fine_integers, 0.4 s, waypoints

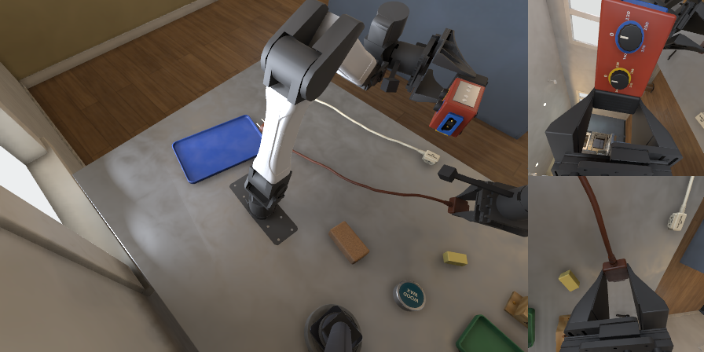R 378 15 78, 24 18 -95, 79 54 30, 35. L 440 173 258, 35 -94 4, -2 -5 -100, 61. Camera -119 55 631, 32 42 -85, 80 -60 0
37821,1529,7844,13940,26423,4171,3502,43992,17255,25847,-3888,19946,-20843,6088

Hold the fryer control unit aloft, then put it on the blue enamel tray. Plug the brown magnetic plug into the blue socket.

35015,4642,9306,12319,27026,8102,2502,44299,16701,25899,-3939,19703,-20752,5088
